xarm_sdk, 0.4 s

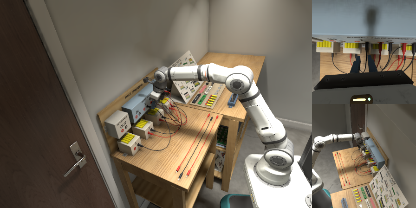R 676 -237 188, 33 -10 -94, -27 -96 0, 21. Base. Camera 454 681 821, 18 -81 -55, -98 -14 -12
arm.set_servo_cartesian([675.6, -237.4, 188.1, 179.8, -20.3, -15.7])
arm.set_gripper_position(164)
base.move(0.0, 0.0, 0.0)

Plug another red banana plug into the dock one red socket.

arm.set_servo_cartesian([634.2, -177.3, 168.8, 179.5, -20.2, 1.6])
base.move(0.2, 0.0, 0.0)
